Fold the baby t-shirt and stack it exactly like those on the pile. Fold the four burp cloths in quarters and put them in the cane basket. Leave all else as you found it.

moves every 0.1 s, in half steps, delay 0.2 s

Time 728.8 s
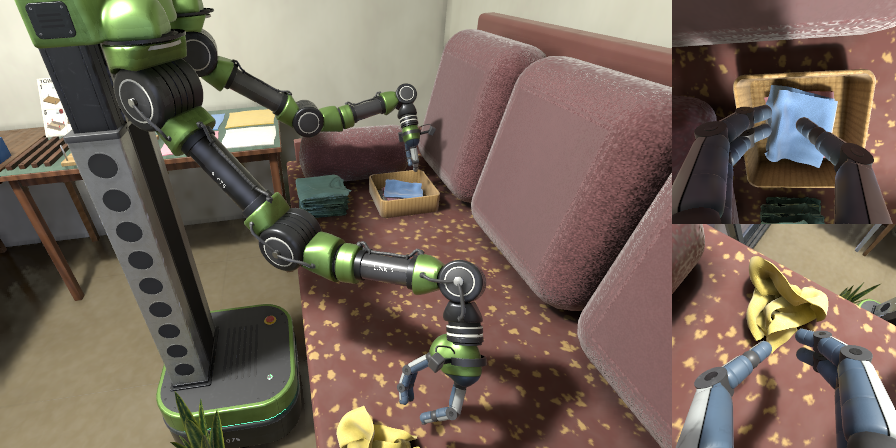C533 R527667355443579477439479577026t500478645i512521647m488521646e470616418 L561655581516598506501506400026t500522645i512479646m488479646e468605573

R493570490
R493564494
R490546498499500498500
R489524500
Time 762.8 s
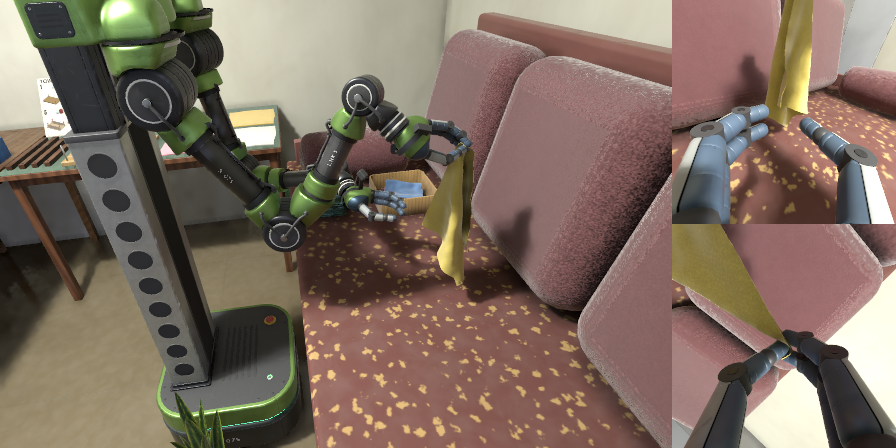C533 R561584449592531523504433574000t500496646i512505648m488503647e463627447 L532639475583511445445500416034t500526645i512475647m488475646e413640549

hold
hold
hold
hold
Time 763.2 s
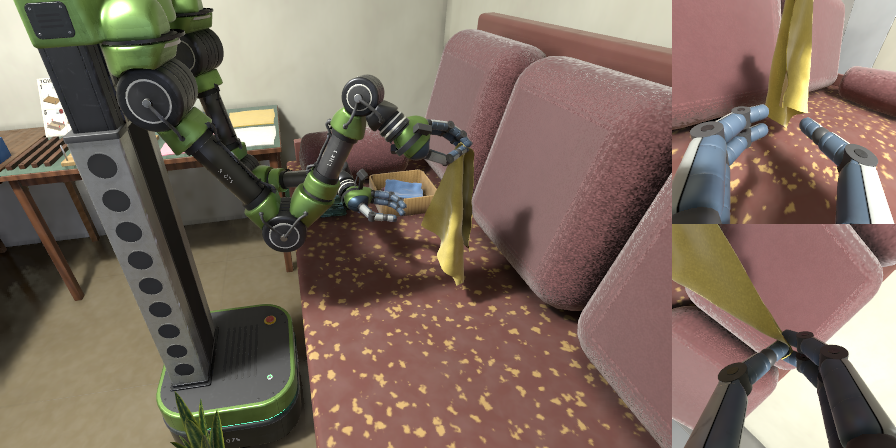C533 R561584449592531523504433574000t500496646i512505648m488503647e463627447 L532639475583511445445500416034t500526645i512475647m488475646e413640549

hold
hold
hold
hold
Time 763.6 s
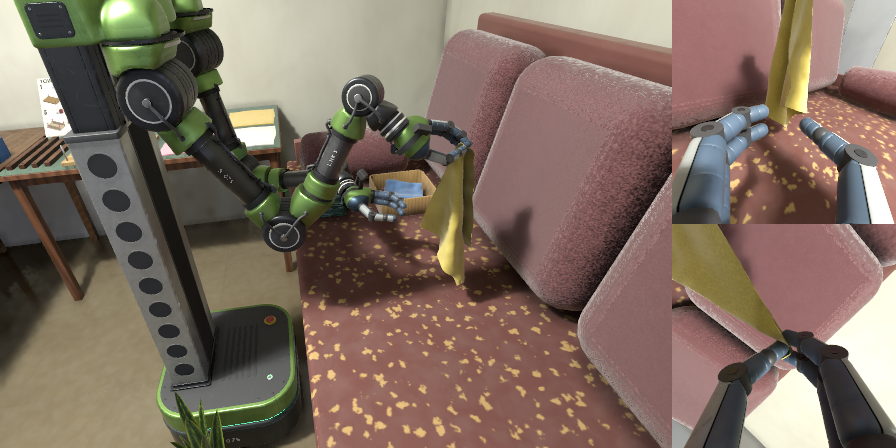C533 R561584449592531523504433574000t500496646i512505648m488503647e463627447 L532639475583511445445500416034t500526645i512475647m488475646e413640549

L513498485500494500500
L527498472500490500500
L539498460500486500500
L542500457500486500500
L541500464
L538498472
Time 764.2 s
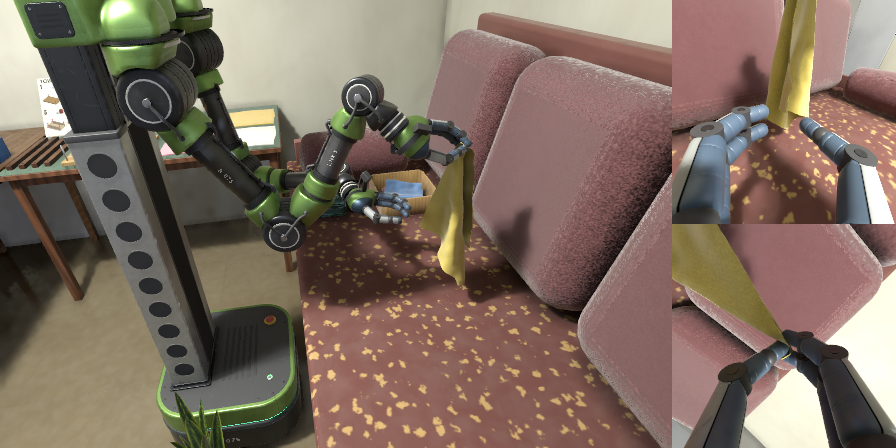C533 R561584449592531523504433574000t500496646i512505648m488503647e463627447 L536639470586511450450500414034t500526645i512475647m488475646e418639546

L537498481
L536498483500498500500
L536500483
L532500483
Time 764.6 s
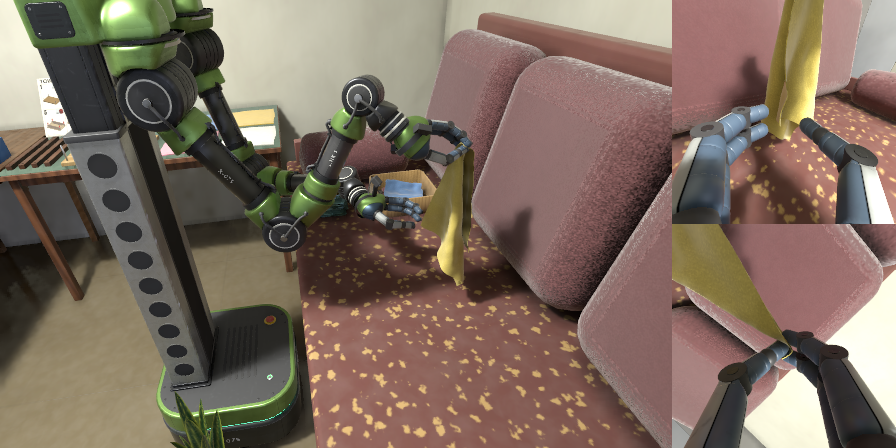C533 R561584449592531523504433574000t500496646i512505648m488503647e463627447 L543639466587511453452500412034t500526645i512475647m488475646e424637542

L523498487
hold
hold
hold
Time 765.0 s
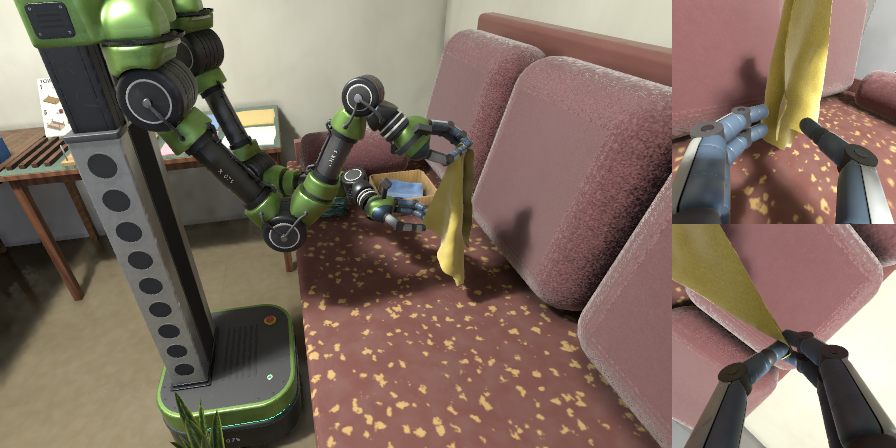C533 R561584449592531523504433574000t500496646i512505648m488503647e463627447 L548639463588511453453500412034t500526645i512475647m488475646e428635540

hold
hold
hold
hold
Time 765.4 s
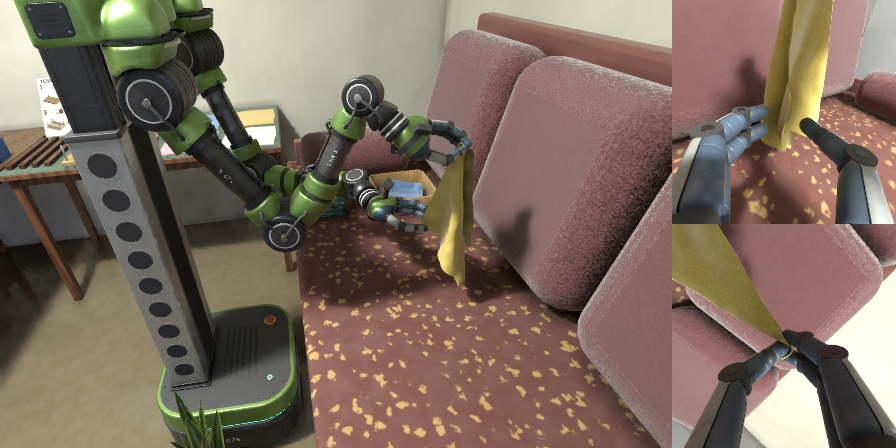C533 R561584449592531523504433574000t500496646i512505648m488503647e463627447 L548639463588511453453500412034t500526645i512475647m488475646e429635540

hold
hold
hold
hold
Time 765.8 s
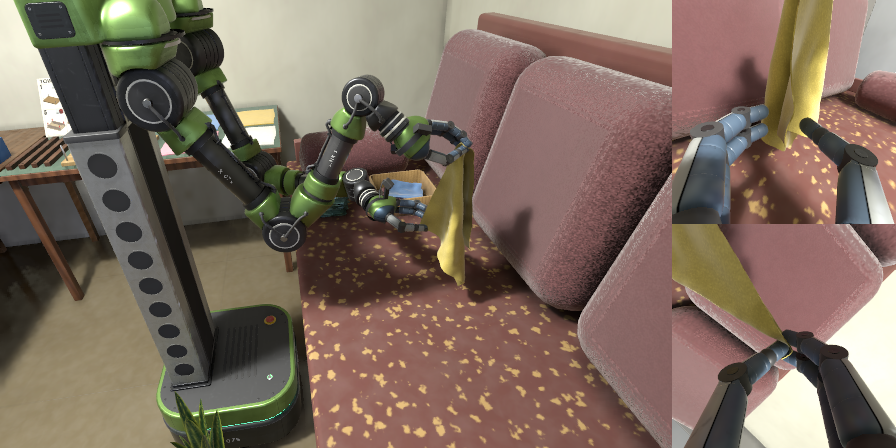C533 R561584449592531523504433574000t500496646i512505648m488503647e463627447 L548639463588511453453500412034t500526645i512475647m488475646e429635540

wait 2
Lt500496500i500505500m500505500
hold
Lt500496500i500505500m500505500
Lt500496500i500505500m500505500
Lt500496500i500505500m500505500
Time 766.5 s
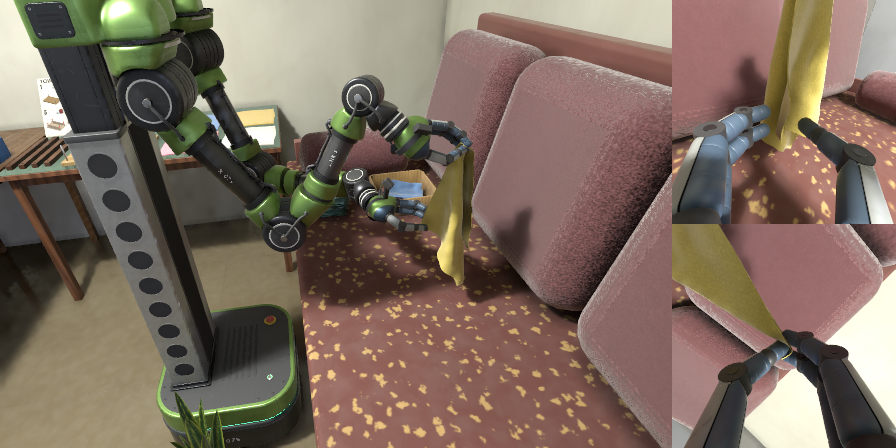C533 R561584449592531523504433574000t500496646i512505648m488503647e463627447 L548639463588511453453500412027t500523645i512479647m488479646e429635540

Lt500496500i500505500m500505500
Lt500496500i500505500m500505500
Lt500496500i500505500m500505500
Lt500496500i500505500m500505500
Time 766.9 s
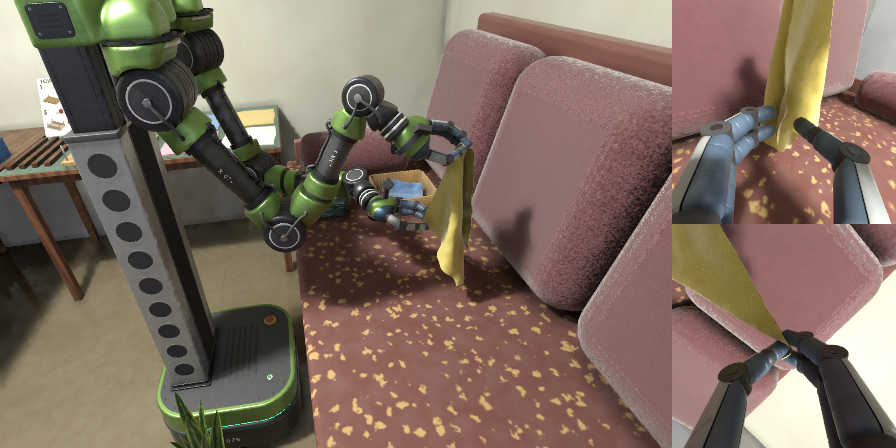C533 R561584449592531523504433574000t500496646i512505648m488503647e463627447 L548639463588511453453500412017t500518645i512484647m488484647e429635540

Lt500496500i500505500m500505500
Lt500496500i500505500m500505500
Lt500496500i500505500m500505500
Lt500496500i500505500m500505500
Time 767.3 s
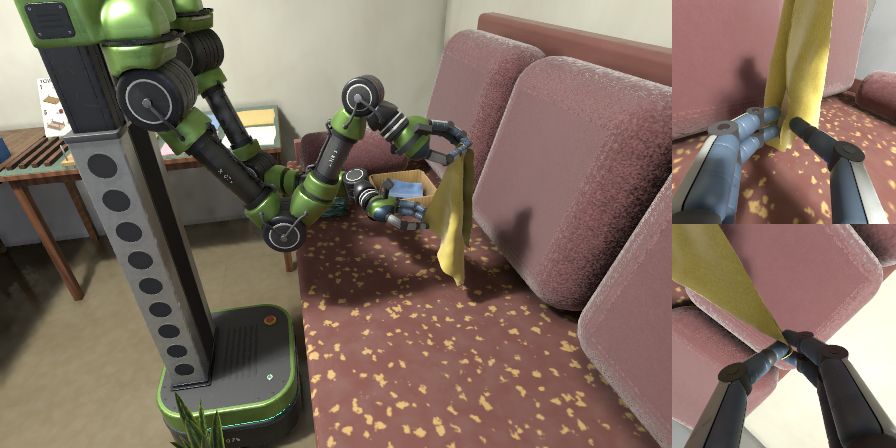C533 R561584449592531523504433574000t500496646i512505648m488503647e463627447 L548639463588511453453500412006t500513645i512490647m488490647e429635540

Lt500496500i500505500m500505500
Lt500496500i500506500m500505500
Lt500495500m500506500
Lt500496498i500504498m500504498
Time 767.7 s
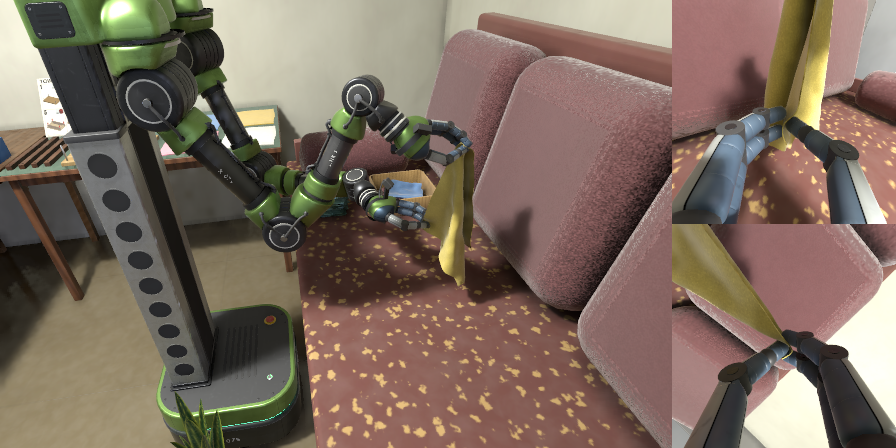C533 R561584449592531523504433574000t500496646i512505648m488503647e463627447 L548639463588511453453500412000t500510646i512494647m488495647e429635540

Lt500485493i500513494m500513494
Lt500475486i500521489m500520489
Lt500472483i500523487m500523487
hold
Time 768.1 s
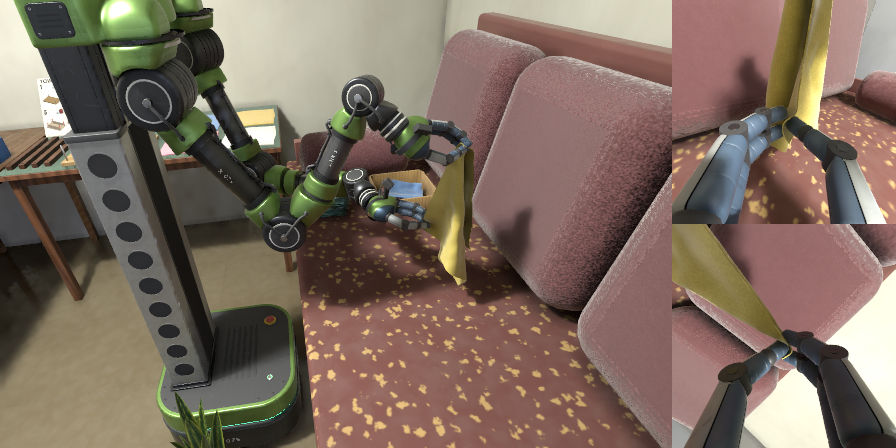C533 R561584449592531523504433574000t500496646i512505648m488503647e463627447 L548639463588511453453500412000t500509646i512496647m488496647e429635540

Lt500473484
hold
hold
hold
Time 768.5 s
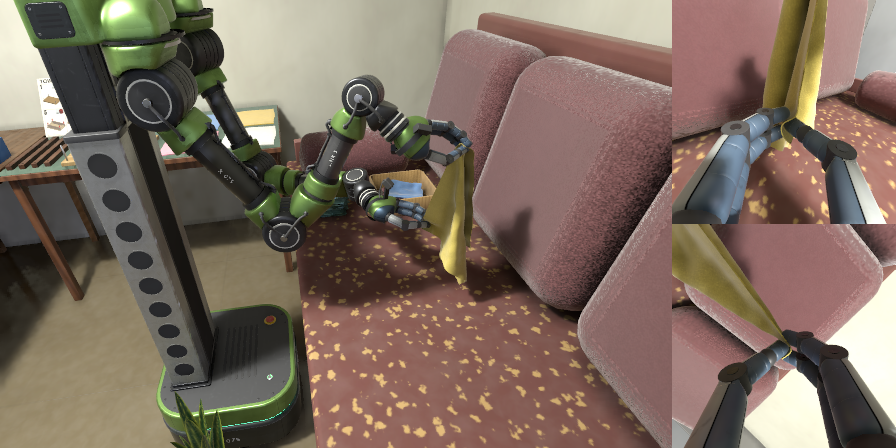C533 R561584449592531523504433574000t500496646i512505648m488503647e463627447 L548639463588511453453500412000t500508645i512498647m488496647e429635540

hold
hold
hold
hold
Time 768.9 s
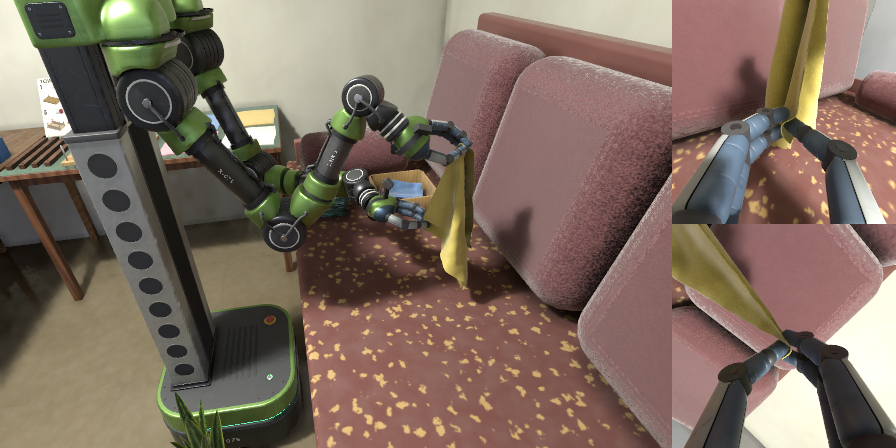C533 R561584449592531523504433574000t500496646i512505648m488503647e463627447 L548639463588511453453500412000t500508645i512498647m488496647e429635540

hold
hold
hold
hold
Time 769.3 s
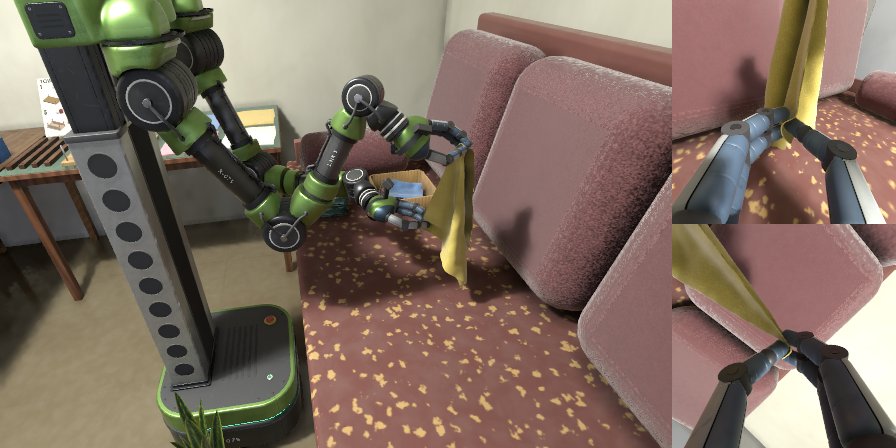C533 R561584449592531523504433574000t500496646i512505648m488503647e463627447 L548639463588511453453500412000t500508645i512498647m488496647e429635540

hold
hold
hold
hold
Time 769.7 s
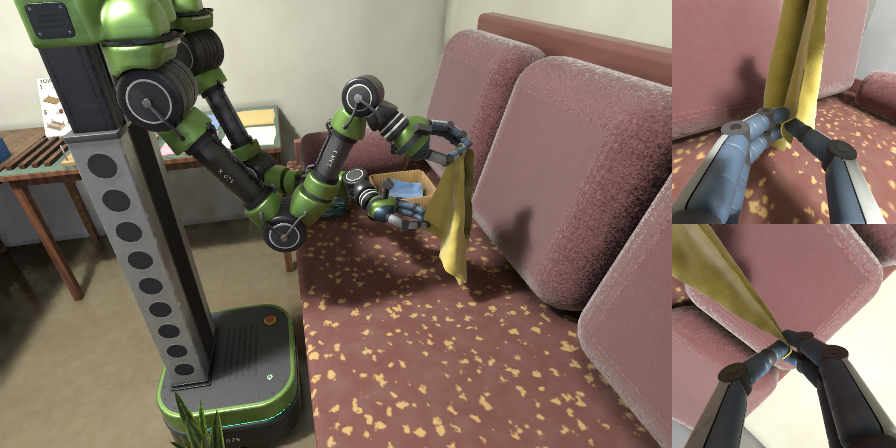C533 R561584449592531523504433574000t500496646i512505648m488503647e463627447 L548639463588511453453500412000t500508645i512498647m488496647e429635540

hold
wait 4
R502504505513504499500 L497492519506500499500
R508508507523510498500 L496486535512500501500
R511514510534514498500 L494480551517498503500
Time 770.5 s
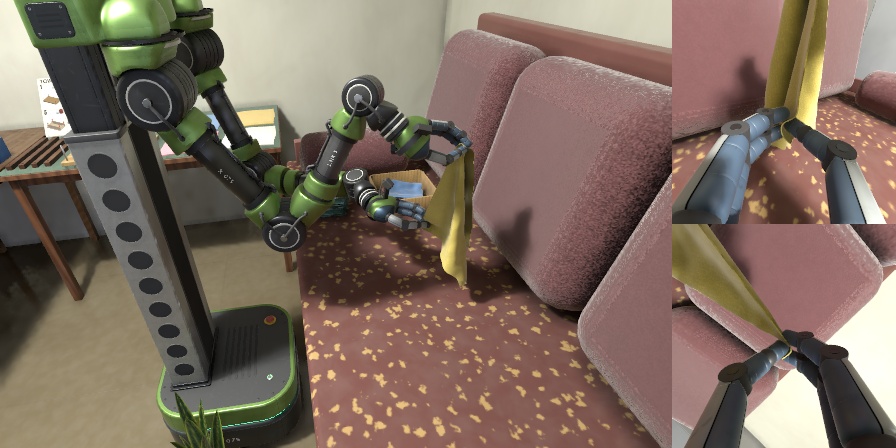C533 R561584449592531523504433574000t500496646i512505648m488503647e463627447 L548639463588511453453500412000t500508645i512498647m488496647e429635540

R512514512536514497500 L494480555520498504500
R512516512538514496500 L495478557520496506500
R512516512538514496500 L494478555520498506500
R510516513539512498500 L497476556520496506500
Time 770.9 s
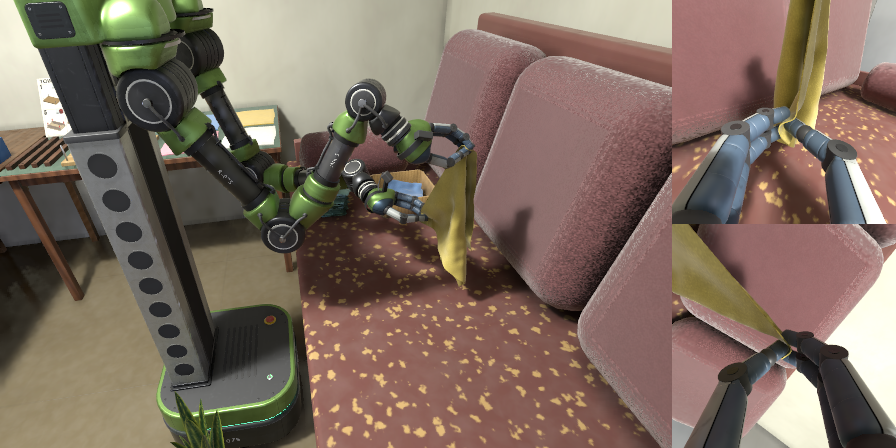C533 R563586450594526521508421560000t500496646i512505648m488503647e461628447 L548637470588517455453508412000t500508645i512498647m488496647e427636543

R508516514539512500500 L499476555520498504500
R506516513538510502500 L501476555520498504500
R506518513538510502500 L501476555520498504500
R506518513538510502500 L500474553520498504500
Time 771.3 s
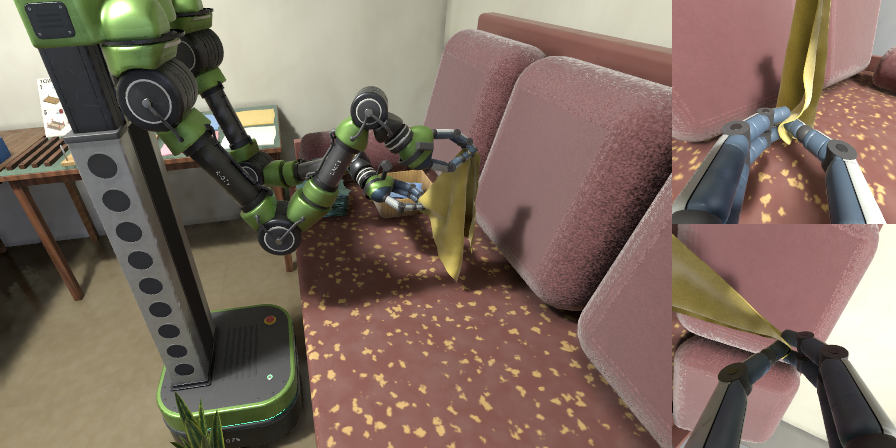C533 R565589452596520519511410541000t500496646i512506648m488503647e459629447 L548633479588524458454516413000t500508645i512498647m488496647e427636545

R506518513539510504500 L502474554520496504500
R504516514538510507500 L503472551520496504500
R503518516537508509500 L506474552520496506500
R503518516538508511500 L505474550520498506500
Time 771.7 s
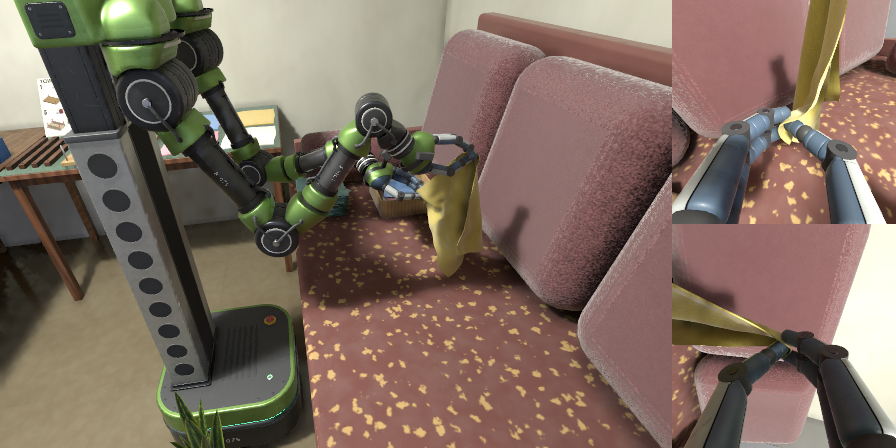C533 R567592454597518518514403520000t500496646i512505648m488503647e458629446 L548630488587531463455524414000t500508645i512498647m488496647e428636546

R501518517538508511500 L505472550520498506500
R500518515539508513500 L506472552520498504500
R500520515537508514500 L507472550520498504500
R498520516536508517500 L509472549520498504500
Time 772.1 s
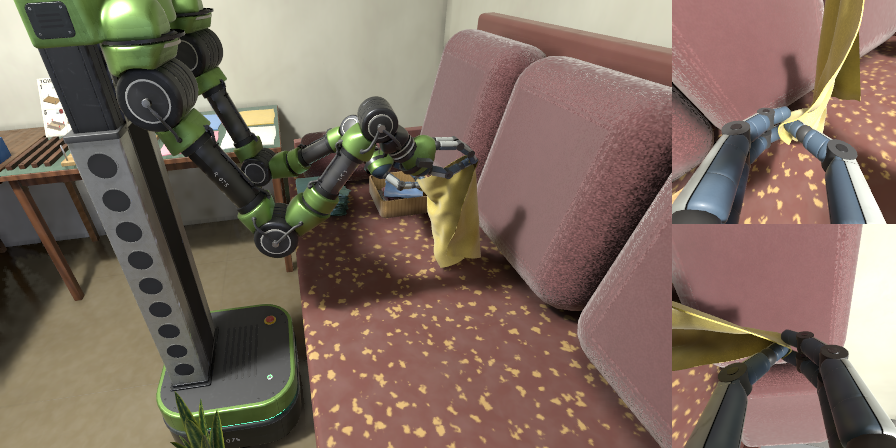C533 R567595456597520517520402501000t500496646i512505648m488503647e458629446 L549626495587537467455532417000t500508645i512499647m488496647e431635546

R499518518535508519500 L511472548520496506500
R497518519536510521500 L511470548520496506500
R497520519535510524500 L511470548520498506500
R497520519535510524500 L511470548520498504500
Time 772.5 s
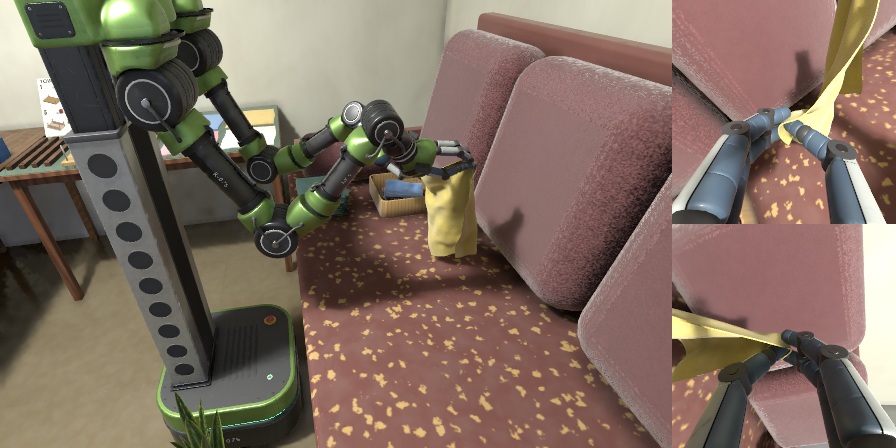C533 R568599459595526517529407477000t500496646i512505648m488503647e459629445 L551622504586543473455540420000t500508645i512499647m488496647e437632547

R497518519535510524500 L510470546520498504500
R495518518532510523500 L510472542520498504500
R495516518530510522500 L510474537518498505500
R495516518525510522500 L511476534517498503500
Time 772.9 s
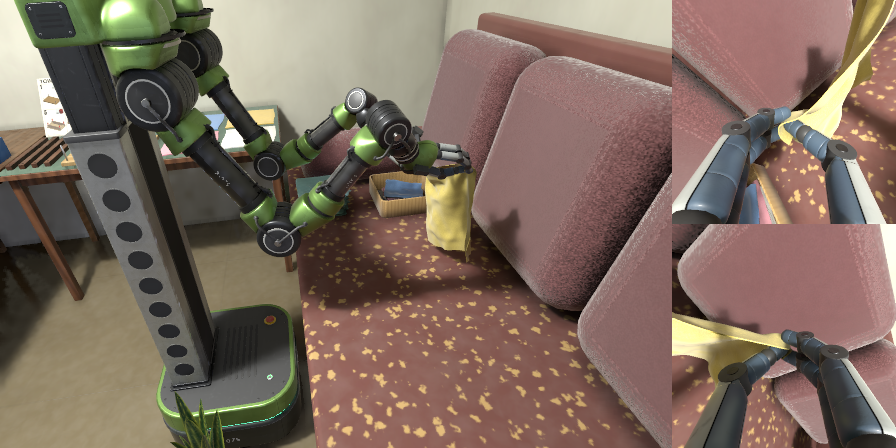C533 R568602462593533517537416460000t500496646i512506648m488503647e460628445 L553618511585547478455547424000t500508645i512499647m488496647e441630548

R495516518525510522500 L510476533515498504500
R493516519525510522500 L510476533515498504500
R494516520525510522500 L511476530515498504500
R496516520525510522500 L511476530515498504500
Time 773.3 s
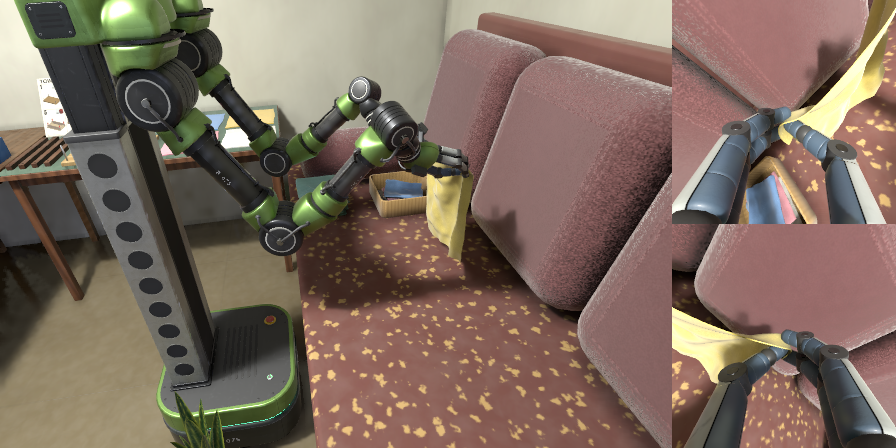C533 R567605464589542517544429445000t500496646i512506648m488503647e461627445 L555614517584551484454553429000t500508645i512499646m488496647e446627548

R495514518523510522500 L511476528514498502500
R495510513516508517500 L505482522510498502500
R496506506
hold
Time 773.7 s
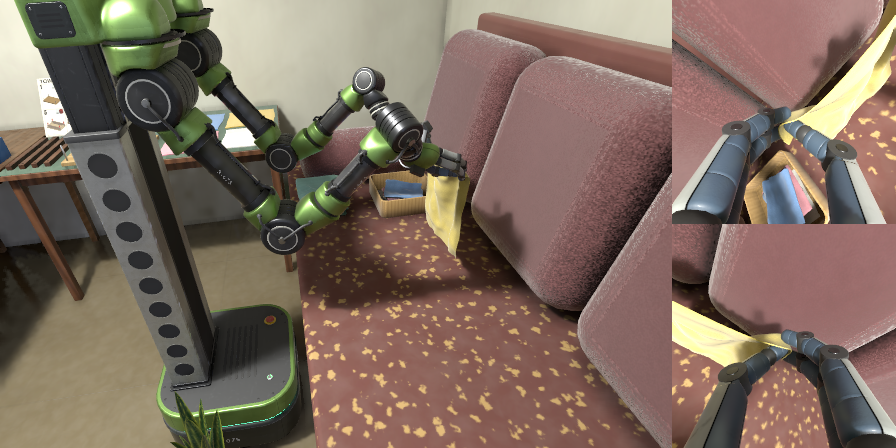C533 R566608467585550519548443434000t500496646i512506648m488503647e462627445 L557611522583554489454558433000t500508645i512499646m488496647e451624548

hold
hold
hold
hold
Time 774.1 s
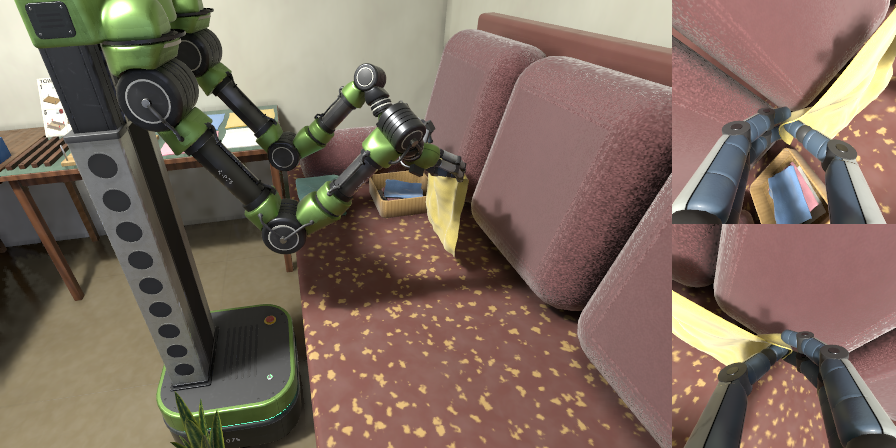C533 R566609468583553519549448431000t500496646i512506648m488503647e463626445 L558610523583555491454559434000t500508645i512499646m488496647e452623548

hold
hold
hold
hold
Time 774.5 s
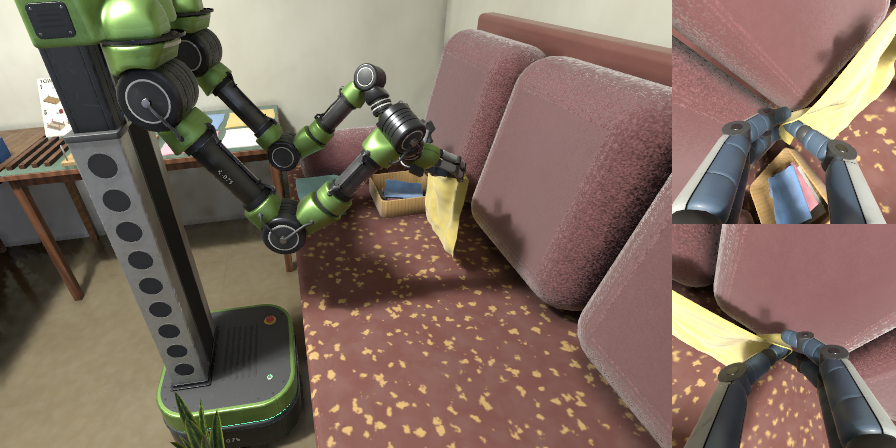C533 R566609468583553519549448431000t500496646i512506648m488503647e463626445 L558610523583555491454559434000t500508645i512499646m488496647e452623548

hold
hold
hold
hold
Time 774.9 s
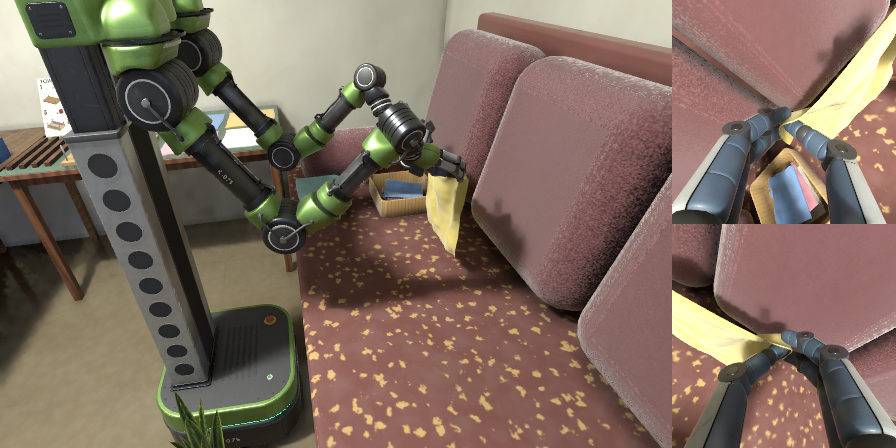C533 R566609468583553519549448431000t500496646i512506648m488503647e463626445 L558610523583555491454559434000t500508645i512499646m488496647e452623548

hold
hold
hold
hold
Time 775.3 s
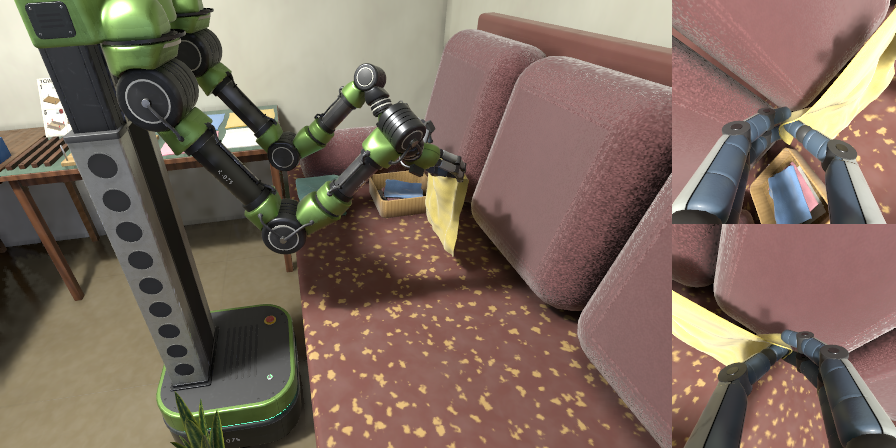C533 R566609468583553519549448431000t500496646i512506648m488503647e463626445 L558610523583555491454559434000t500508645i512499646m488496647e452623548

hold
R494522501501500502500 L494524501501500502500
R488548499500500504500 L489548500500500504500
R484568498499500507500 L485570500499502507500
R481574497500500509500 L482574499500502509500
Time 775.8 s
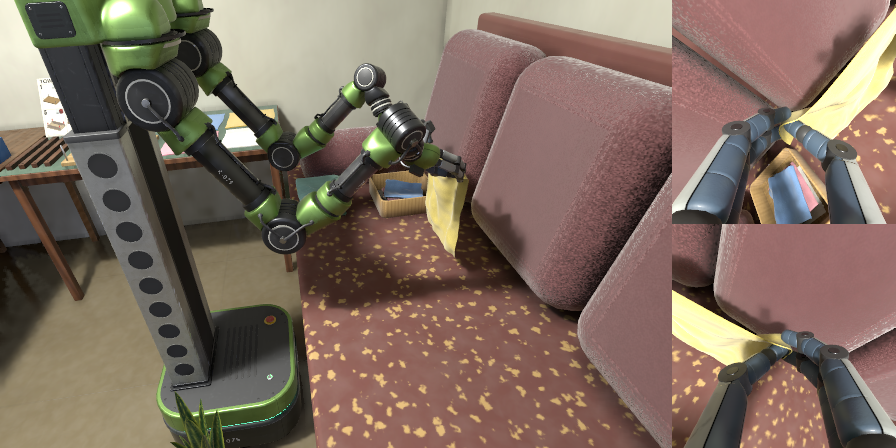C533 R566610468583553519549448431000t500496646i512506648m488503647e463627445 L557610523583555491454559434000t500508645i512499646m488496647e452623548

R470570496499500512500 L471570498499502512500
R457564493497500512500 L456564496499502512500
R448558491497500512500 L447558493497502512500
R443556491498500514500 L441554491498502514500
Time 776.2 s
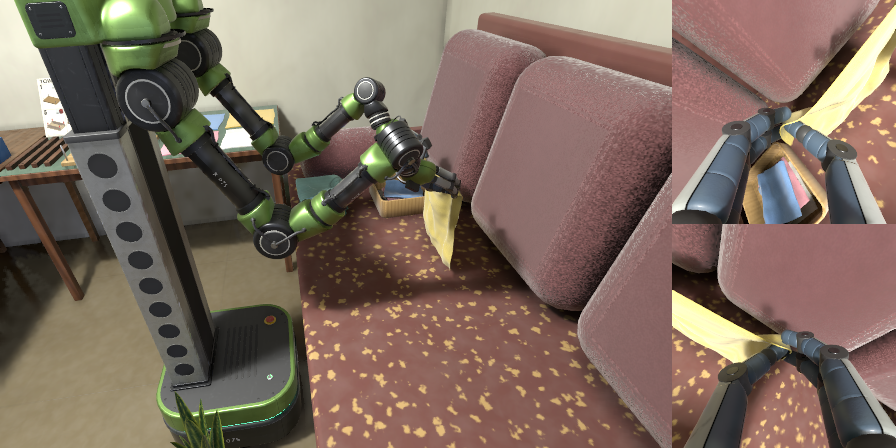C533 R563623467580558519552450431000t500496646i512506648m488503647e455631445 L554623523580560490450556434000t500508645i512499646m488496647e445628549

R441554491498500514500 L441554491498502514500
R441554491498500514500 L441556491499500513500
R441556491498500514500 L443556491499502513500
R441554491498500514500 L441556491499502513500
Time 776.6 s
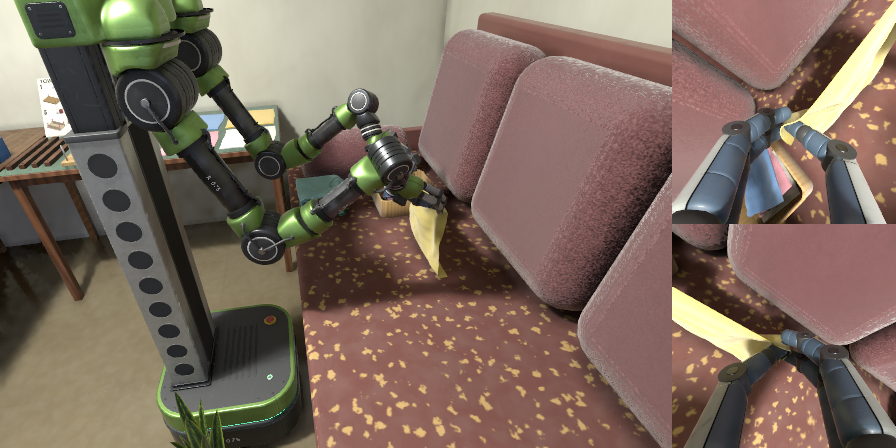C533 R554632466575564518556453432000t500496646i512506648m488503647e447635445 L545633522575565488445551434000t500508645i512499646m488496647e438632549

R439554492497498512500 L439554492499502512500
R437554491499498512500 L437552491499502512500
R437552491498500510500 L434552490498500510500
R436552489498500510500 L434552490498500510500
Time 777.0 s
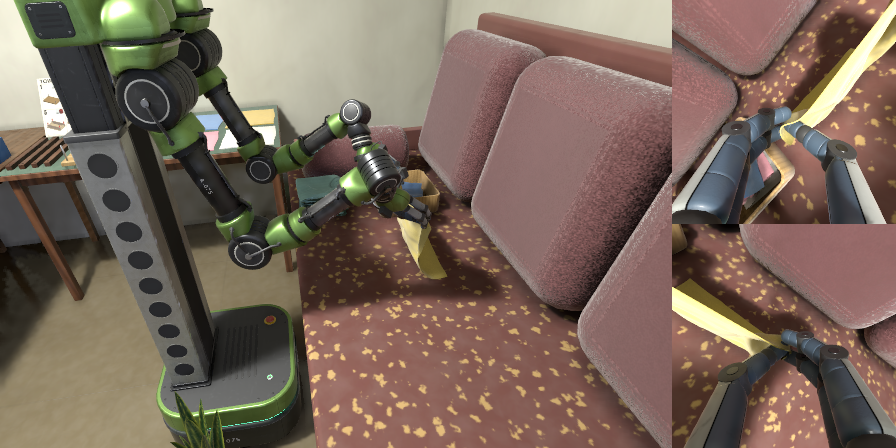C533 R545641465571569517559456432000t500496646i512506648m488503647e441637445 L537641520571570488441547434000t500508645i512499646m488496647e432634550

R434552490498500510500 L434552490498500510500
R434552490498500510500 L434552490498502510500
R434552490500500509500 L434552490500502509500
R434550490500500509500 L434552490500502509500
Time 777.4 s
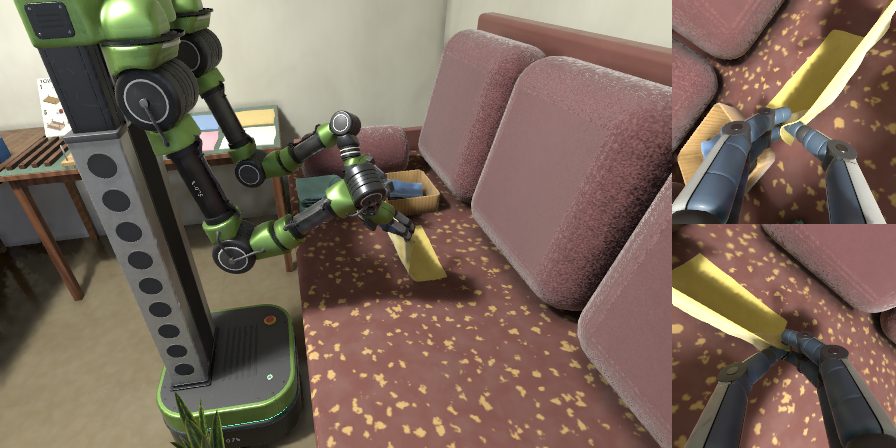C533 R535649463567573517562459433000t500496646i512506648m488503647e431640445 L526650519567573487439543434000t500508645i512499646m488496647e423638550

R431548489500500509500 L431548489
R427544489499500507500 L427544489498500505500
R424542488499500507500 L424542488
R423540489499500507500 L423540489499500503500
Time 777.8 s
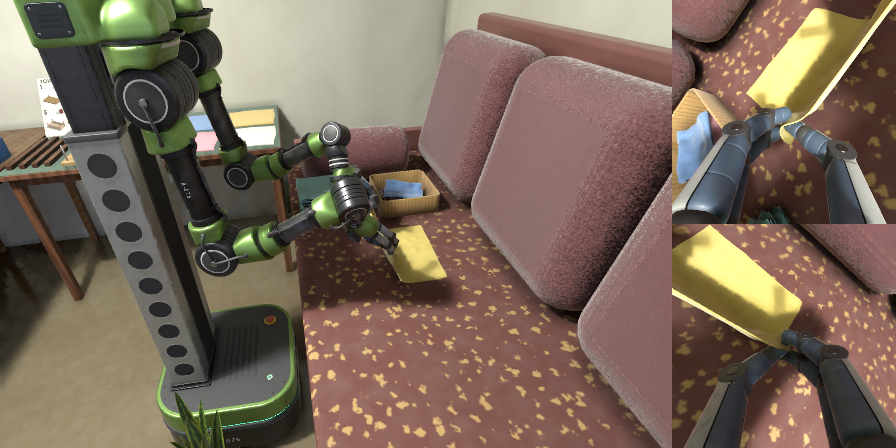C533 R523659461562576517564462433000t500496646i512506648m488503647e418641445 L514659517563577486436540434000t500508645i512499646m488496647e410641552

R423540489499500507500 L423540489
R424538488499500507500 L423540489501502502500
R424534488499500507500 L424534488499502503500
R427528489497500508500 L427528489500502504500
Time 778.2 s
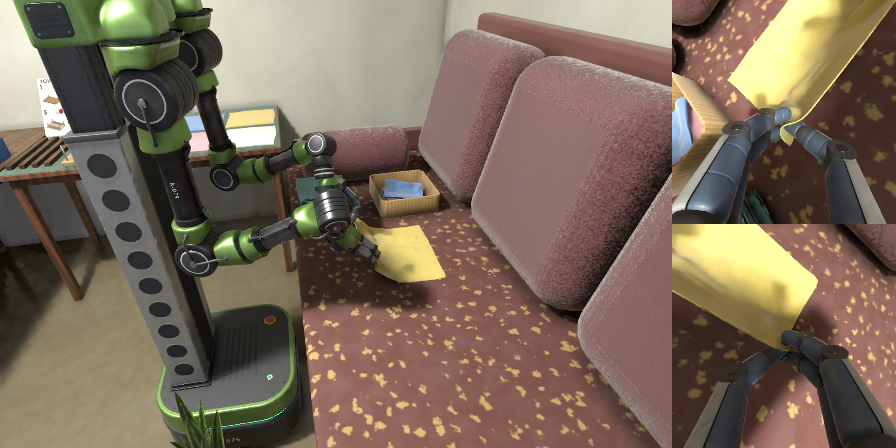C533 R511666459560579516565464433000t500496646i512506648m488503647e406642446 L502666515562577486436539434000t500508645i512499646m488496647e398642554

R430524490497500508500 L430524490
R431522489497500508500 L430522490500500504500
R431522489499500507500 L430524490500500504500
R434520490499500507500 L432522491500500504500
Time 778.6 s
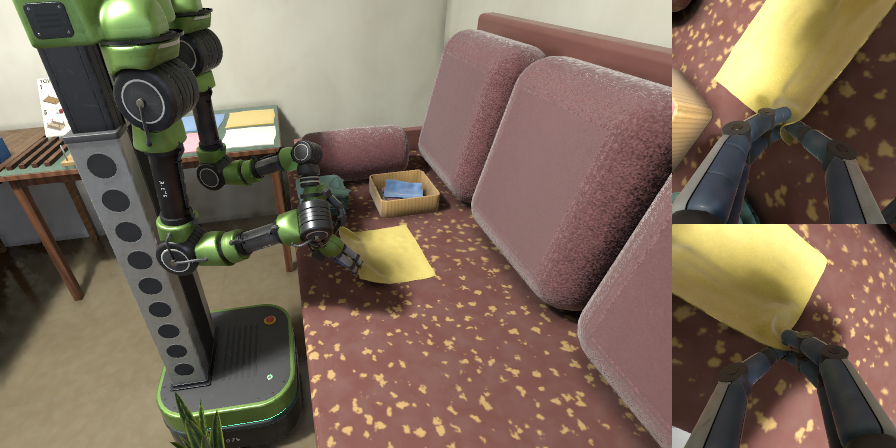C533 R499670457556581515567466434000t500496646i512506648m488503647e395640447 L491671513560579485434538435000t500508645i512499646m488496647e387641557

R450514492 L451516494
R472508495500500504500
hold
hold
